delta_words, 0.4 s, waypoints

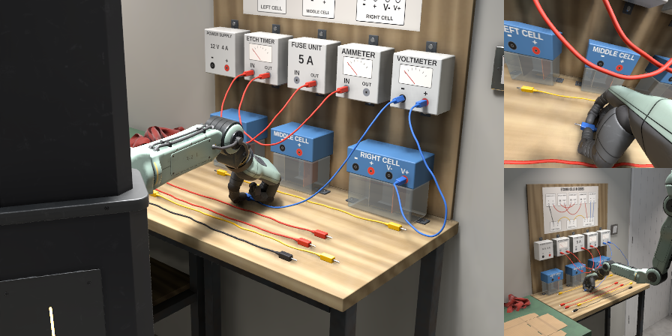R -10 595 1477, -20 93 32, 85 0 52, 0, tips 23 42 127, 26 68 130, 8 52 85, -13 48 75. Base. Camera 592, 0 33 94, 100 0 0

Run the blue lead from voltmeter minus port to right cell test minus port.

R right 5 up 24 near 15 tipaway 1 cw 4 tipright 1t500509497i500491495m500500493r500501495 B500500500
